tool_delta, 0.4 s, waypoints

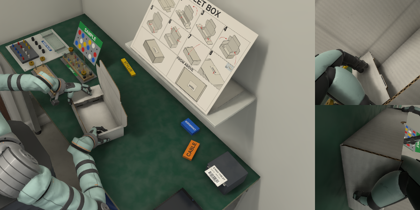R -137 1186 822, 71 63 31, -40 0 92, 6, tips 16 29 104, 17 46 104, 4 48 104. L -270 1150 999, 19 98 12, -84 22 -49, 81, tips 13 8 102, 18 -86 105, 3 -87 105. Base. Camera 1216, 5 76 65, 100 -6 0

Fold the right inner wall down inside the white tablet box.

R501499509498514499494t498512496i500495498m500499500 L499503513494501500487t497495501i500498499m501520502 B500500500
